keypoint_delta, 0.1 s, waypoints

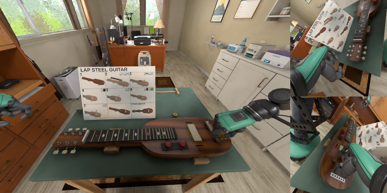R 309 384 210, -2 100 2, -100 -2 -4, 10, tips 17 29 107, 18 63 108, 6 45 63, -10 43 56, -22 42 51. L -450 283 211, 0 100 0, -68 0 -73, 13, tips 17 -27 106, 17 -67 108, 6 -43 74, -10 -40 66, -21 -39 59. Base. Head 0 30. Camera 1286, 0 62 78, 100 0 0

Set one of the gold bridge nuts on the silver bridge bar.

R499503501490499499510500500t501504497i501492497m500500500r501500500l501499501 L500500500497500497503500503t501500500i500501499m500499499r500500500l500500500 B500500500 E496500
